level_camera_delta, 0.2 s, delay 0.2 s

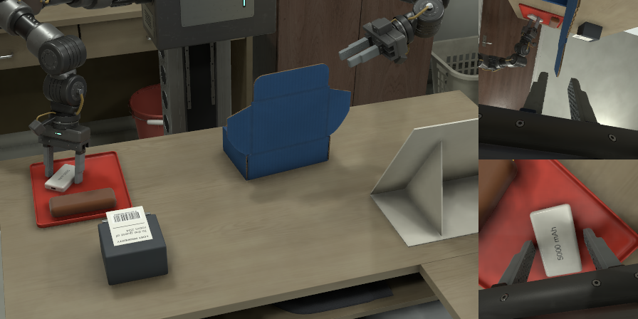R -415 1025 1493, -9 97 -24, -93 0 36, 69. L 245 774 1591, -88 31 -37, 38 0 -92, 30. Base. Camera 1045, 0 55 83, 100 0 0

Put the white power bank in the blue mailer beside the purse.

R500500500500500500492 L500500500 B500500500
